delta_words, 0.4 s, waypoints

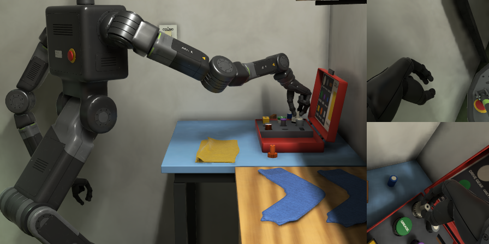R 428 407 1940, 0 100 -1, 93 0 36, 7, tips 14 34 124, 25 56 126, 6 57 125, -10 43 56, -22 42 51. L -434 786 2050, 18 96 21, -63 28 -72, 16, tips 15 -31 124, 23 -62 125, 7 -63 125, -10 -40 66, -21 -39 59. Base. Camera 1274, -1 22 98, 100 2 0

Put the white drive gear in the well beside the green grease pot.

R right 1 down 4 tipright 1 close 7t502511497i498493498m500496498r500500500l500500500 L right 0 open 1t500500501i500500499m500499500r500500500l500500500
